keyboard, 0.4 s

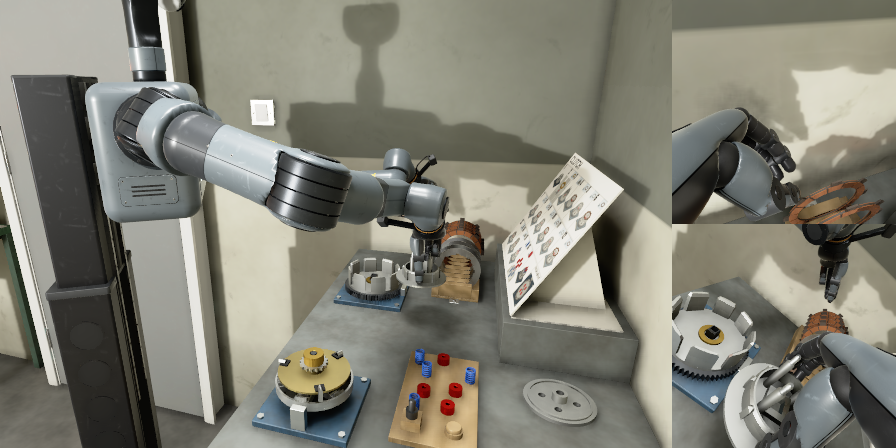R 190 401 937, 3 100 8, 27 -9 96, 75, tips 16 2 124, 28 93 125, 6 94 125, -13 41 58. L 312 356 1269, 54 82 -16, -29 1 -96, 12, tips 16 -33 123, 25 -61 124, 6 -61 125, -13 -40 67. Base. Camera 524, 0 30 95, 100 1 0

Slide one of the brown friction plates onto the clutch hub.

R> a64 r14 w79 e1 x15
